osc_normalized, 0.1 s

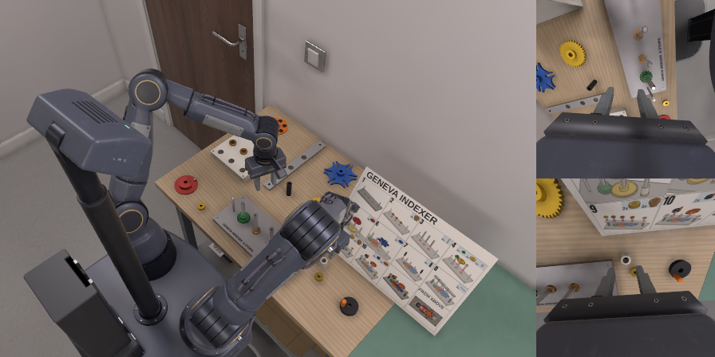R 454 -202 95, 0 0 -100, 0 -100 0, 38. L 444 47 194, 0 0 -100, -94 34 0, 42. Base. Camera -132 -559 1292, 43 44 -79, 72 -69 0

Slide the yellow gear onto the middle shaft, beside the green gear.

[0.002, 0.000, -0.048, 0.000, 0.000, 0.000, 0.31, 0.121, -0.074, 0.003, 0.000, 0.000, 0.000, 0.24, 0.000, 0.000, 0.000]
